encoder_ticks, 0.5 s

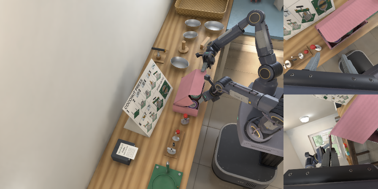R joints 34 35 25 107 61 69 -34, 455 -91 221, 11 99 -2, -22 0 -97, 2. L joints -45 1 -21 116 -24 50 -8, 400 125 232, 36 -14 -92, -64 -76 -13, 60. Torso joints 464. Base. Camera 355 976 1464, 27 -51 -81, -94 -34 -10
2438,2444,2331,3266,2737,2832,1667,2,1532,2063,1808,3370,1780,2613,1962,60,464,0,0,2048

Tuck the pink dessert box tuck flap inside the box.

2477,2494,2362,3271,2726,2819,1384,0,1554,2195,1840,3192,1890,2759,1680,60,464,0,0,2048
